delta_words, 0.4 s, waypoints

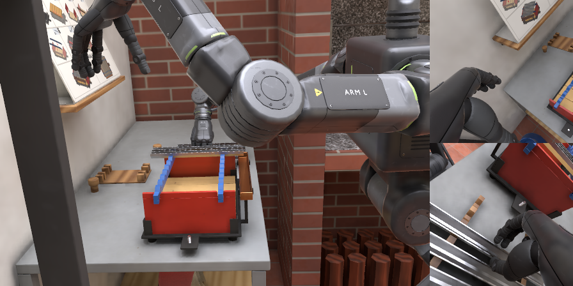R -47 510 1378, 0 100 6, -4 6 -100, 22, tips 15 29 124, 23 66 126, 7 66 125, -10 40 66, -22 39 59. L -180 95 750, 12 98 16, 89 -3 -46, 96, tips 15 12 123, 21 -106 124, 4 -106 125, -13 -107 122, -28 -104 102. Base. Camera 1364, -1 31 95, 100 5 0

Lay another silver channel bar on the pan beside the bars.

R right 1 down 8 near 1 tipaway 0 close 3t500498500i500495500m500496500r500500500l500500500 L right 0 tipaway 0 B500500500
